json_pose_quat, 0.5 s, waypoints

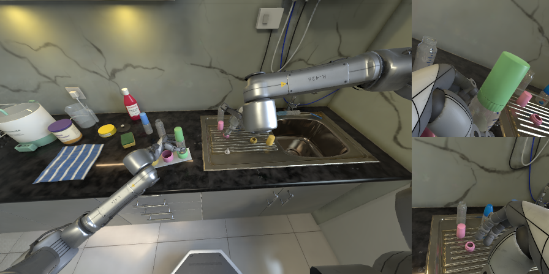R 573 -111 1093, 29 35 -89, 87 -48 9, 56, tips 13 15 134, 26 87 135, 7 87 135, -11 44 71. L 609 107 952, 28 -82 -50, -95 -31 -3, 34, tips 14 -25 134, 25 -73 135, 7 -77 135, -12 -77 131. Camera 137 -2 1467, 71 -2 -70, -3 -100 0
{"right": {"position": [0.573, -0.111, 1.093], "rotation": [0.079, -0.832, -0.503, -0.219], "gripper": 0.056, "thumb": [0.013, 0.015, 0.134], "index": [0.026, 0.087, 0.135], "middle": [0.007, 0.087, 0.135], "ring": [-0.011, 0.044, 0.071]}, "left": {"position": [0.609, 0.107, 0.952], "rotation": [0.284, 0.695, -0.516, 0.413], "gripper": 0.034, "thumb": [0.014, -0.025, 0.134], "index": [0.025, -0.073, 0.135], "middle": [0.007, -0.077, 0.135], "ring": [-0.012, -0.077, 0.131]}}

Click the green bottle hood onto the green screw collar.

{"right": {"ring": [-0.011, 0.044, 0.070]}, "left": {"position": [0.609, 0.107, 0.942], "gripper": 0.019, "thumb": [0.012, -0.036, 0.132], "index": [0.025, -0.069, 0.134], "middle": [0.007, -0.074, 0.134], "ring": [-0.011, -0.074, 0.130]}}
